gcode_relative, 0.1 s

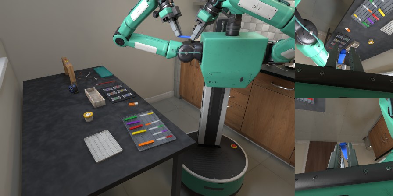R 262 -301 478, 24 44 -86, -87 49 1, 14. L 305 -226 471, -26 -43 -87, 87 -50 -1, 24. Camera 1216 -300 638, -87 -15 -48, -15 99 -3

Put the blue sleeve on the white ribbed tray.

T1 G91 G1 X3.0 Y-2.5 Z-4.0 A0.0 B0.0 C-1.0 S0.0
T2 G91 G1 X3.2 Y5.4 Z0.0
